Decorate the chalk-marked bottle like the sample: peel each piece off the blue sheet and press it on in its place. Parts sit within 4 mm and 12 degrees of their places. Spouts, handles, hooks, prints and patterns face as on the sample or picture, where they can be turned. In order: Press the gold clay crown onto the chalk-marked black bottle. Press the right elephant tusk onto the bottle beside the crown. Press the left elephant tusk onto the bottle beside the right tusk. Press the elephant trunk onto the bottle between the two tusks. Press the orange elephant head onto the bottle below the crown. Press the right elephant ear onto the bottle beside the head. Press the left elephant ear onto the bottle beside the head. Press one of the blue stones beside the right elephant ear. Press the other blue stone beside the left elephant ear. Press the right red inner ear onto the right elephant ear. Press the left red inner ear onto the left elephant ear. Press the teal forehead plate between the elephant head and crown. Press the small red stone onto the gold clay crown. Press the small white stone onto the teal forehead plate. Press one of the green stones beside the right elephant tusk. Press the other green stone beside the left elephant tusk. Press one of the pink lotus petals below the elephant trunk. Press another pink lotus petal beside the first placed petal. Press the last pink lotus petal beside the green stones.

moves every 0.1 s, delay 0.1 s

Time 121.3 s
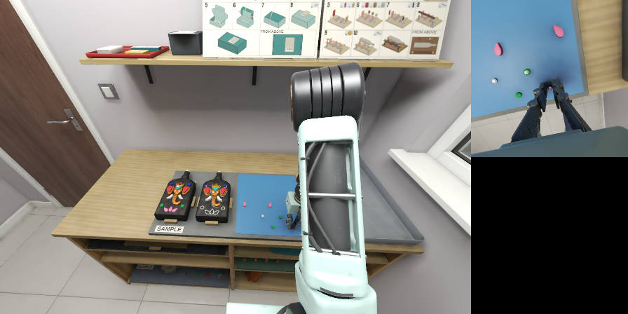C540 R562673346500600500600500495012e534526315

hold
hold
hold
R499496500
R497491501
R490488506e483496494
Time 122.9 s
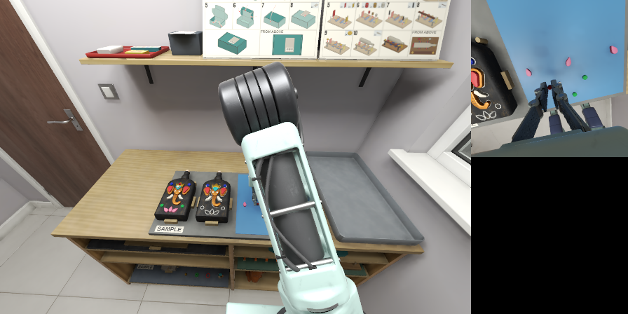C540 R524658367500600500600500495011e509526307

R459491523
R457491524
R457493524
R458494523e480517506
R458495523500500501500
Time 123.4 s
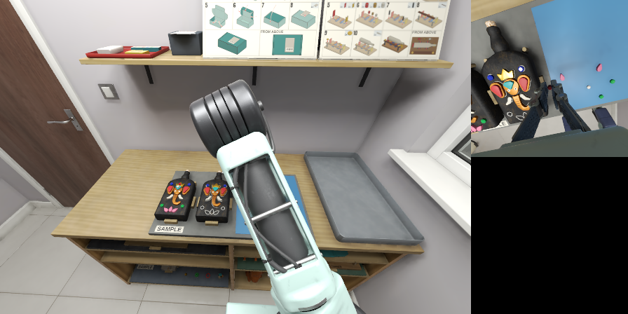C540 R503653379501600500600499495011e499532309

R458497523
R460499523
R468503518
R477506513
R487506507
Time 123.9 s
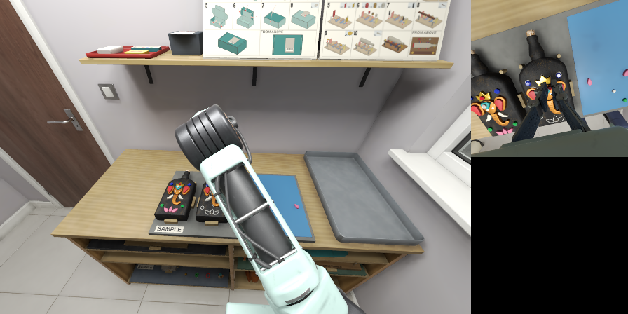C540 R482652391501600500600499495011e490543313

R495505503
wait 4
R500500500
hold
hold
R500502501
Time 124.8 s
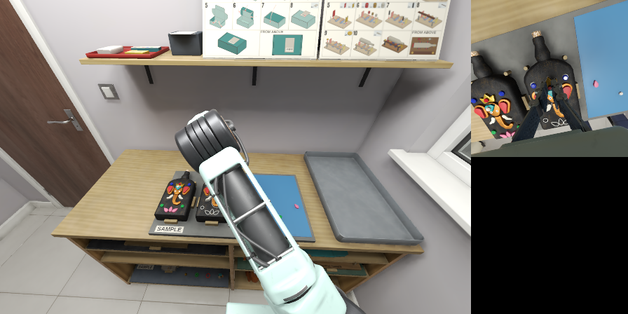C540 R478654393500600500600500495011e489546315

R500504501
R500507501
R500508500500501500500
R500507500
R500504500500500500500
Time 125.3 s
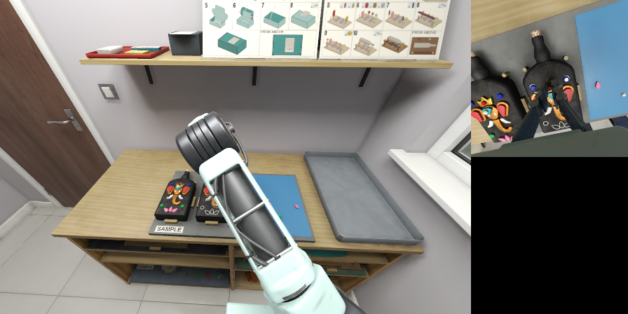C540 R478657393500600500600500495011e489548316

R501502500
hold
hold
R500501500500500500510
R500501500500500500506
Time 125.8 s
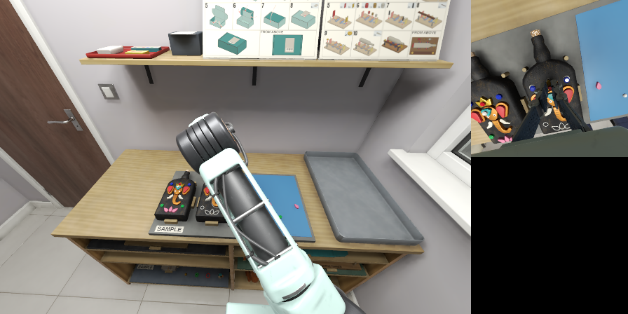C540 R478658393500600500600500495011e489548316

hold
hold
R500498500
R501493500
R500491500500500500483
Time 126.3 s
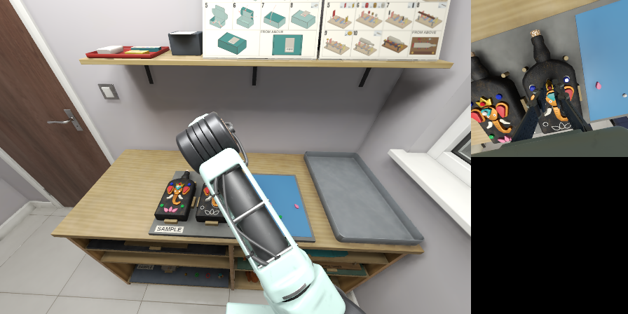C540 R478657393500600500600500495017e489548316

hold
hold
hold
R500503500
R500507500
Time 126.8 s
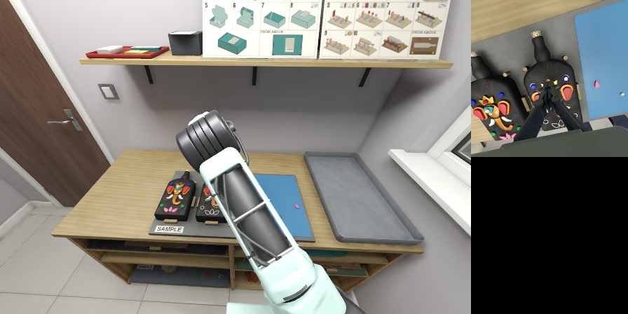C540 R478656393500600500600500495000e489547315

R500508500
hold
hold
R500491500
R503479499
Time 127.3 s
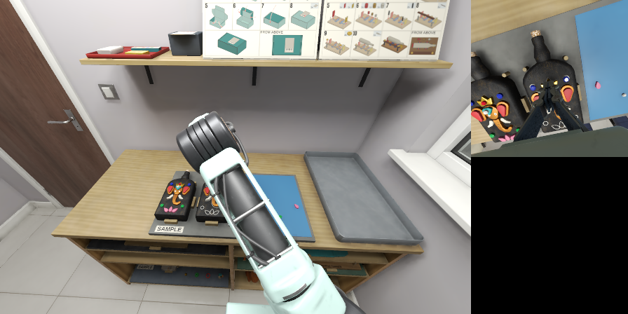C540 R478657393500600500600500495000e489547316

R515480491e504483489
R529493482500500500524
R536502477
R539505476
R540507475
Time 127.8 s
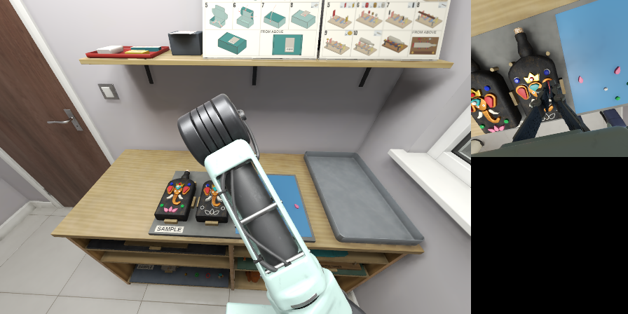C540 R491652385499600501600501495010e493538310

R540508475
R539509475
R539510476499500499500
R539512476
R538513476e513493500
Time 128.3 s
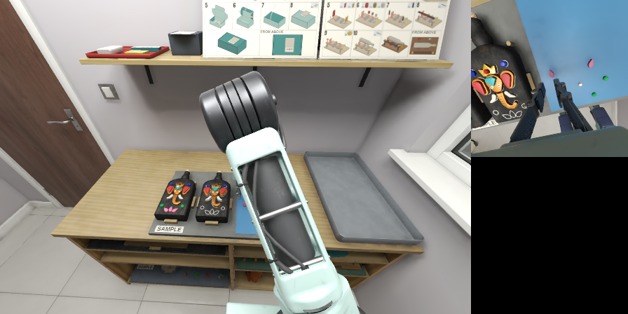C540 R513657371499600500600501495024e503529307

R538515476
R536517478
R528517483
R519516488
R509512493
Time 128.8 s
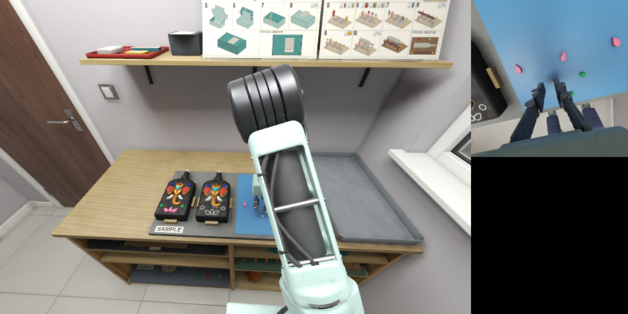C540 R531666360499600500600501495024e511527310

R503507498
hold
R500501500
hold
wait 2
R500504501
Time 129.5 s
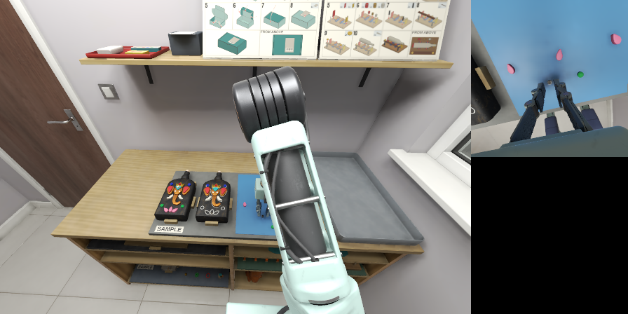C540 R533669359500600500600500495024e513528312

R501508501
R501510501
R501509501
R500507500
R500505500
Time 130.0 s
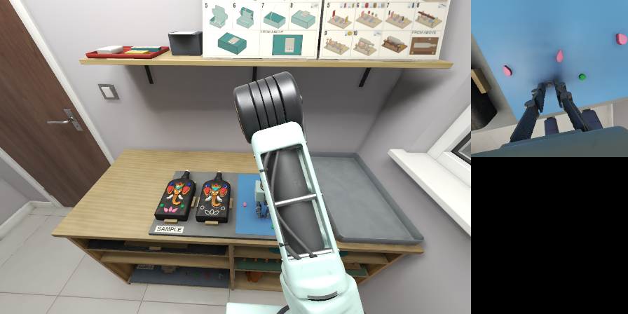C540 R533673359500600499600500495024e513530314

R500503500
R500502500
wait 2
R500501500500500500497
R500500500500500500493
hold
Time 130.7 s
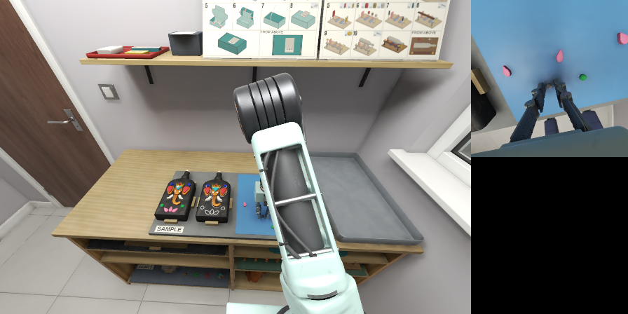C540 R533673359500600500600500495024e513531315

R500499500500500500491
hold
hold
hold
R500500500500500500497
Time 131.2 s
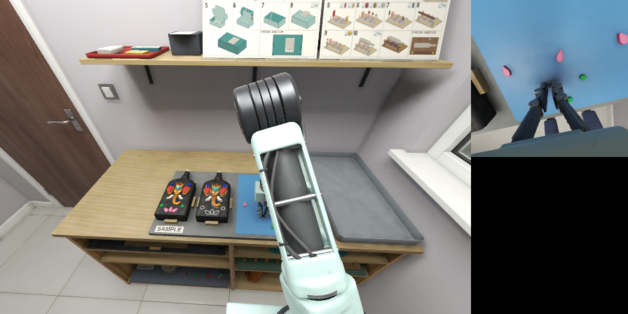C540 R533673359500600500600500495011e513531315

R500500500500500500497
R500500500500500500497
R500500500500500500497
R500500500500500500497
R500500500500500500497
R499496500500500500497
R498491501500500500497
R491487505500500500497
R482484509500500500504
R471480514
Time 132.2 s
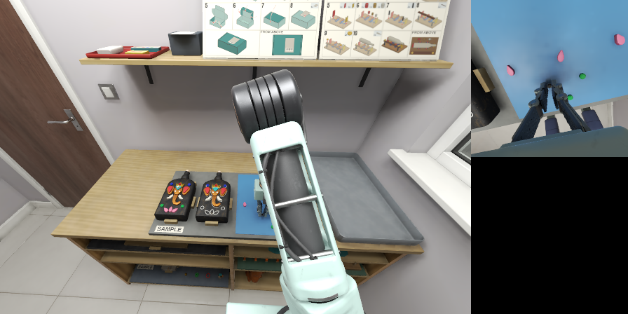C540 R531670360500600500600500495011e512529313

R464479517
R461480520e478503490
R459482520e479505493
R458484520e481506495
R458484521e483508497
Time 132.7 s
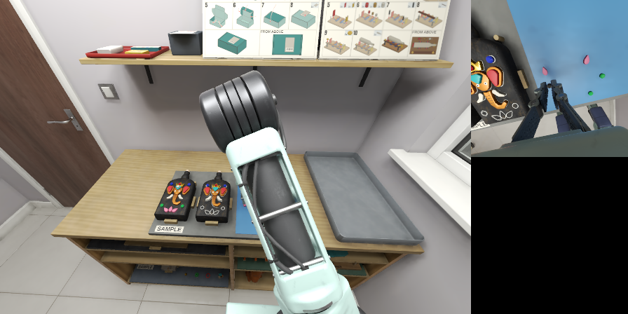C540 R512659369501600500600499495011e502529307

R458486521e484510499
R459488520e485511502
R458490520e485514504
R459493520500500501500e486516506
R466499516e488516507
